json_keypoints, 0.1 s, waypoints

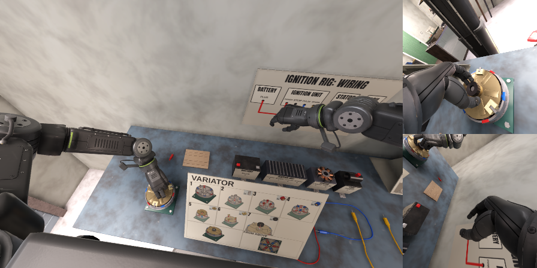R 512 -209 331, 38 0 -92, 32 94 13, 16, tips 13 19 104, 13 59 106, 5 36 62, -9 34 55, -18 33 50. L 327 205 101, 0 0 -100, 75 66 0, 36, tips 13 -15 104, 20 -63 105, 5 -64 105, -8 -34 55, -18 -33 50. Base. Camera 129 8 739, 62 8 -78, 12 -99 0
{"right": {"points": [466.4, -208.9, 442.3, 506.6, -225.7, 329.0, 518.0, -191.6, 333.8], "thumb": [13.1, 19.0, 104.3], "index": [12.8, 59.5, 105.7], "middle": [5.4, 36.2, 62.3], "ring": [-8.7, 33.9, 55.2], "little": [-18.2, 32.5, 50.1]}, "left": {"points": [326.9, 205.5, 221.2, 348.3, 223.4, 101.2, 306.1, 186.7, 101.2], "thumb": [12.6, -15.2, 104.0], "index": [19.9, -63.4, 104.9], "middle": [5.4, -63.9, 105.3], "ring": [-8.4, -33.9, 55.2], "little": [-17.8, -32.6, 49.9]}, "base": [0.0, 0.0, 0.000]}

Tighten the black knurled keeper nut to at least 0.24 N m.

{"right": {"points": [466.3, -208.6, 442.7, 506.1, -226.2, 329.3, 518.0, -190.9, 334.2], "thumb": [13.2, 18.9, 104.3], "index": [12.8, 58.9, 105.7], "little": [-17.8, 33.0, 49.8]}, "left": {"points": [325.8, 204.2, 220.9, 344.1, 219.9, 101.0, 308.2, 188.8, 100.8], "thumb": [12.6, -19.8, 104.6], "index": [19.9, -58.8, 105.5], "middle": [5.4, -58.7, 105.3], "ring": [-8.4, -33.9, 54.6], "little": [-17.3, -32.5, 49.4]}, "base": [-0.1, -0.1, 0.000]}
